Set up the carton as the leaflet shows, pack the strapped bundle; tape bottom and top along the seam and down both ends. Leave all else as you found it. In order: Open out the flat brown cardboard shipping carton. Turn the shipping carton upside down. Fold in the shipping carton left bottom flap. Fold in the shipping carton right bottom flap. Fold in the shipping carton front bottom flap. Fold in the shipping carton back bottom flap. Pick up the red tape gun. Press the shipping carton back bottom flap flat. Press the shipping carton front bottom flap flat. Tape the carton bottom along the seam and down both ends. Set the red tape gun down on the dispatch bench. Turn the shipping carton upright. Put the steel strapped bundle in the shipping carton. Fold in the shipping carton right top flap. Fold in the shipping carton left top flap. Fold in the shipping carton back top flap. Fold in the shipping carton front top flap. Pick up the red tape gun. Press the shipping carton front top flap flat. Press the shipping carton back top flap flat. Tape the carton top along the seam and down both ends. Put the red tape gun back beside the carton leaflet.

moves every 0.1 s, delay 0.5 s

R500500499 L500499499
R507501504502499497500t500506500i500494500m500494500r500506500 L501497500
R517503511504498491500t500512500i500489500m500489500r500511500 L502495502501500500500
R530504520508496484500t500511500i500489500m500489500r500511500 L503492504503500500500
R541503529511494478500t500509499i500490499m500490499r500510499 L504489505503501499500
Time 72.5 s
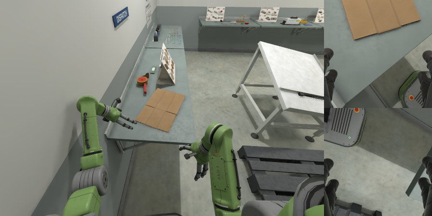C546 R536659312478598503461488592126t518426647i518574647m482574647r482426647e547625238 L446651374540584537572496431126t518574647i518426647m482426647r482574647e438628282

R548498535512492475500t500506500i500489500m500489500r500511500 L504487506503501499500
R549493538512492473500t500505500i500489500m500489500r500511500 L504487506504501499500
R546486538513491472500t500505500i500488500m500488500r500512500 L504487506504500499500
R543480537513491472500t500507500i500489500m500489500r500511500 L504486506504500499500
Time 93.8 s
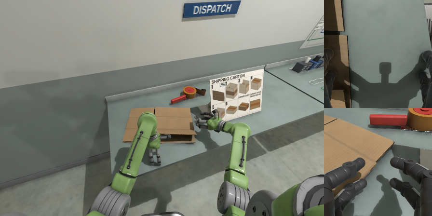C546 R561659380450547572582500557036t518474646i518526646m482526646r482474646e558627267 L493672334513599499496500400126t518574647i518426646m482424646r482574647e458631265

R492481499502500502500r500491502 Li500499499
R492474499502500502500r500487503
R490472499501499501500r500485503
R486468500r500483503 L500510495493500497500i500499500m500533506
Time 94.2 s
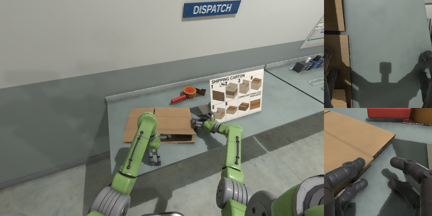C546 R558669385449546573582500557036t518474646i518526646m482526646r482477646e559629270 L493672334513599500497500400126t518574647i518424646m482426647r482574647e458631265

R481466500500498501500r500482503 L500510495493500494500m500532506
R475463500500497501500r500481503 L500510495494499490500i500501501m500531506
R470464499r500481502 L500510495494497487500i500502501m500529506
R465465500500499501500r500484501 L499510495493496484500
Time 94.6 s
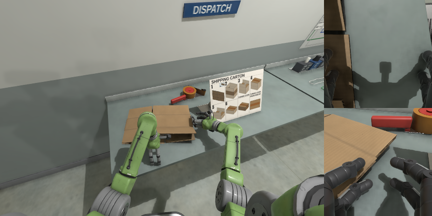C546 R555662385448543574582500558036t518474646i518526646m482526646r482484645e557629268 L492671334512599500497500400126t518574647i518425646m482428647r482574647e458631265

R462466500501499501500 L499510495494496482500m500527506
R458470500502499501500r500496500 L499511495494495482500
R454475500502500502500r500500501 L500511495494494482500m500526505
R451480501502500502500r500502500 L500511496495494482500m500525505
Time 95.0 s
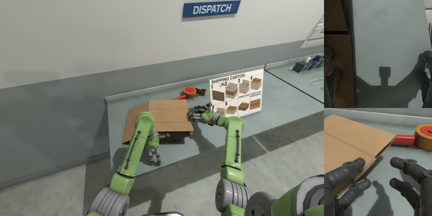C546 R550650386446542573580500560036t518474646i518526646m482526646r482481646e556625268 L492671334517599500499500400126t518574647i518424646m482430648r482574647e457631264

R449486501503500502500r500504500 L500511496495495482500m500524505
R448495500503500503500r500505499 L500512495495495482500m500523505
R447503500503500504500r500505499 L500512495495495482500m500522505
R449510500505500504500r500504499 L500512496495495485500m500521505
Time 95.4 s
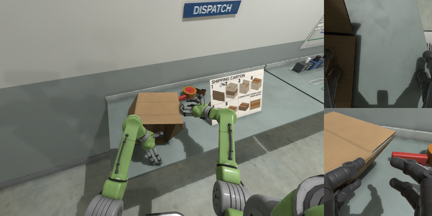C546 R533635386444541572579500562036t518474646i518526646m482526646r482464648e552622267 L493670335541591503506501400126t518574647i518425647m482430648r482574647e453634260

R454515500506500505500r500504499 L501512496494496488500m500520504
R461519499507500505500r500503500 L501512496494497492500m500519504
R467521499507500505500 L502512496493499495500m500518504
R472521499507500506500 Lm500516504
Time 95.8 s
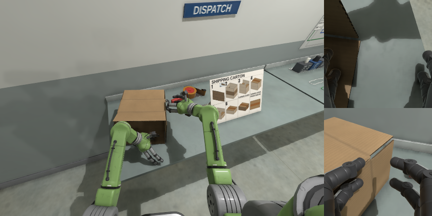C546 R512629387443537573579500561036t518474646i518526646m482526646r482468647e548622266 L493669335562578509513501401126t518574647i518425647m482430648r482574647e450637255

R486513499507500506500 Lm500515504
R512496499507500506500 Lm500514504
R535483498507500505500r500498500 L502512495m500513503
R545483498505500504500 Lm500512503
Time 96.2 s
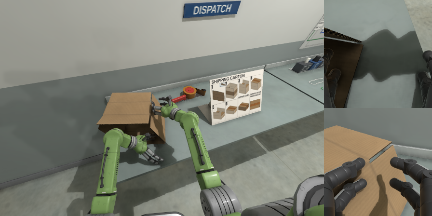C546 R492634387441528576579500562036t518474646i518526646m482526646r482474646e544626265 L493669336573566515519501402126t518574647i518425647m482431648r482574647e449639250

R539489499503500503500r500499500 L502512496493500499500m500512503
R522495500 Lm500512503
Lm500511503
hold
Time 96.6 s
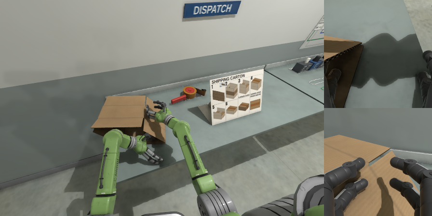C546 R486639387439517578579500562036t518474646i518526646m482526646r482475646e543632263 L493669336574565515519501402126t518574647i518425647m482431648r482574647e449639250

Lm500510503
Lm500509503
Lm500508503
R501501502
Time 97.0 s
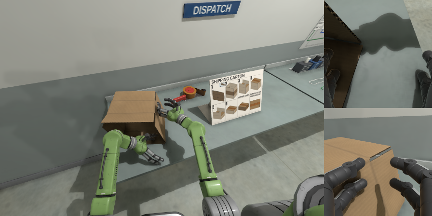C546 R502632386439508579579501561036t518474646i518526646m482526646r482474646e546634260 L493669336574565515519501402126t518574647i518425647m482430648r482574647e448639250

Lm500507503
R500501502 Lm500507503
Lm500506503
Lm500506502
R501501501 Lm500505502
R514504501499500499500
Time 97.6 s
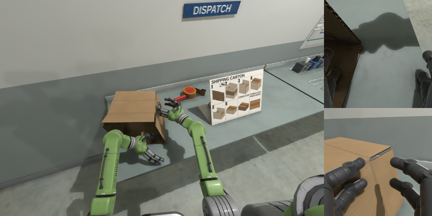C546 R502632386439508579579500561036t518474646i518526646m482526646r482474646e546634261 L493669335574565515519501402126t518574647i518425647m482429648r482574647e448639250

R531509501497500499500 L500511498m500504501
R532520500495500501500 L498502501493502498500
R523532500494500503500 L493492505493504497500m500503501
R514542500492500503500 L482483503495504495500
R509545498492501504500 L471477496498503493500m500499499
R504531496494501503500 L461477485499503491500m500496498
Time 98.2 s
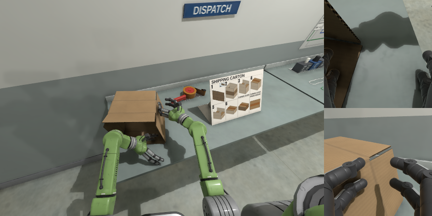C546 R505633386439509579579500561036t518474646i518526646m482526646r482474646e547634261 L493669335574565515519501402126t518574647i518425647m482429648r482574647e448639250

R501512496 L455478479500502489500m500495498
L452479478501502488500e490494498
R500500499e500501501 L452480479501502489500e489490501
L453484483501499490500
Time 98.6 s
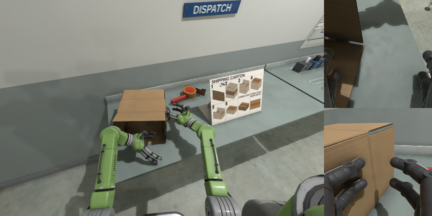C546 R515645385438514577579508561036t518474646i518526646m482526646r482474646e548636259 L490665335577563509515496401126t518574647i518426647m482431649r482574647e447637253

L454488488502495490500
Rr500499500 L456492492502490491500
L457494497502485492500
L459497500502483492500
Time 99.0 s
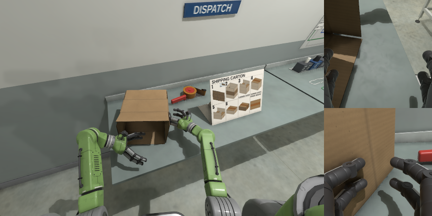C546 R516653385438516577579514560036t518474646i518526646m482526646r482474646e549637260 L474657330585553508512495401126t518574647i518426647m482427647r482574647e444634252

L460499502503482493500
L465500509503482494500
L472501517503481495500
L477501523503481497500
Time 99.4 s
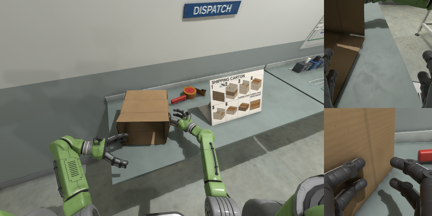C546 R517655385438516577579514560036t518474646i518526646m482526646r482474646e549638259 L452650324591538516519495402126t518574647i518426647m482426647r482574647e440630251

L479502525503480498500
L479502526503479498500
L479503526503479498500
L479503526503480498500
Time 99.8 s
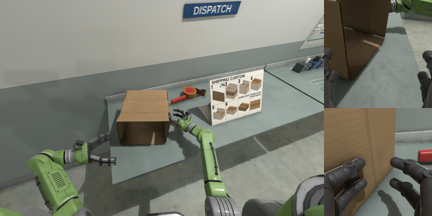C546 R517654385438516577579514560036t518474646i518526646m482526646r482474646e549638260 L435650327588527540543495410126t518574647i518426647m482426647r482574647e437632250

L479503527503480498500
L480502528503479498500
L482502529503480498500
L488502534502484499500
